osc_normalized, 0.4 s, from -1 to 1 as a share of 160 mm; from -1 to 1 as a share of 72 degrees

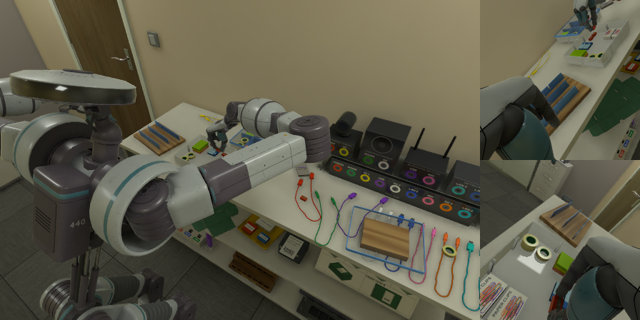R 659 88 84, 0 0 -100, -3 100 0, 10, tips 21 37 153, 23 79 155, 9 55 86. L 391 561 163, 0 -1 -100, -87 49 0, 45, tips 21 -13 153, 21 -102 155, 9 -55 93. Base. Camera -162 -666 943, 60 46 -65, 58 -82 -5

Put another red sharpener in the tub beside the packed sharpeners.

[0.004, -0.003, -0.090, 0.005, -0.004, -0.021, 1.00, 0.000, 0.000, 0.000, 0.000, 0.000, 0.000, 0.000, 0.000, 0.000, 0.000, 0.000, 0.000, 0.000, 0.000, 0.000, 0.25, 0.000, 0.000, 0.000, 0.000, 0.000, 0.000, 0.000, 0.000, 0.000, 0.000, 0.000, 0.000]
